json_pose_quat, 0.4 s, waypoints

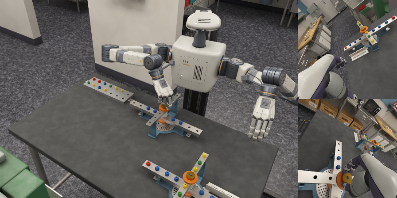R 475 -31 134, -1 -1 -100, 56 83 -1, 20, tips 12 28 124, 25 59 125, 5 68 126, -10 41 56, -22 41 51. L 556 384 212, 0 0 -100, -100 0 0, 96, tips 15 12 123, 21 -106 124, 4 -106 125, -13 -107 122, -28 -104 102. Base. Camera 1465 308 971, -73 -32 -61, -41 91 2
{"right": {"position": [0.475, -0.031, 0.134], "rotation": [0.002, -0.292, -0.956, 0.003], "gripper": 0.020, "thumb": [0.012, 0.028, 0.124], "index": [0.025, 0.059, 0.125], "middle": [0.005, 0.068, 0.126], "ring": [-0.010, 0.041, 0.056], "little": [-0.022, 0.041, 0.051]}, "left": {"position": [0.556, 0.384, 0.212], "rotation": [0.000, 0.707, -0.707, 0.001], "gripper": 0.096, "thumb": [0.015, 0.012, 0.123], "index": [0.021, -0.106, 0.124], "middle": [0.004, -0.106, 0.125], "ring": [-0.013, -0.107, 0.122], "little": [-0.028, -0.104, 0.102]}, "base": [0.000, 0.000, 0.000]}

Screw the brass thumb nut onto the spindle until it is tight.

{"right": {"position": [0.480, -0.034, 0.134], "rotation": [-0.002, -0.605, -0.796, 0.004], "gripper": 0.000, "thumb": [0.019, 0.045, 0.119], "index": [0.022, 0.051, 0.122], "middle": [0.005, 0.048, 0.118], "ring": [-0.010, 0.043, 0.056], "little": [-0.021, 0.041, 0.051]}, "left": {"position": [0.558, 0.383, 0.212], "rotation": [0.000, 0.707, -0.707, 0.000]}, "base": [0.000, 0.000, 0.001]}
